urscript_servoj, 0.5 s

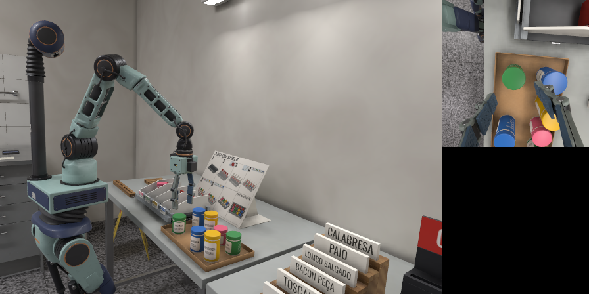R joints 81 26 28 112 -16 47 -141, 266 -377 996, 0 0 -100, 99 13 0, 74. Torso joints 406. Base. Camera -477 -1231 1382, 74 66 -14, 67 -74 5
servoj([1.4206, 0.4469, 0.4955, 1.9501, -0.2872, 0.8148, -2.4683])
rq_move(119)
set_torso([0.406])
set_base([0.000, 0.000, 0.0000])

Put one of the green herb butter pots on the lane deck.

servoj([1.3903, 0.4905, 0.4652, 2.0289, -0.3317, 0.6886, -2.4253])
rq_move(137)
set_base([0.000, 0.000, -0.0001])
